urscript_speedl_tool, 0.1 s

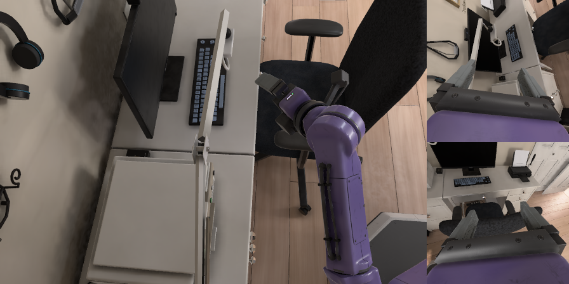R 578 796 838, -79 46 41, 30 -30 91, 94. L 65 700 451, -39 55 74, 55 78 -30, 94. Camera 2007, -9 89 45, 100 10 0

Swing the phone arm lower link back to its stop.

speedl(in_tool([0.000, 0.000, 0.000, 0.00, 0.00, 0.00]), a=5) # right
rq_move(0) # right
speedl(in_tool([-0.018, -0.031, 0.079, 0.44, -0.47, 0.27]), a=5) # left
rq_move(0) # left
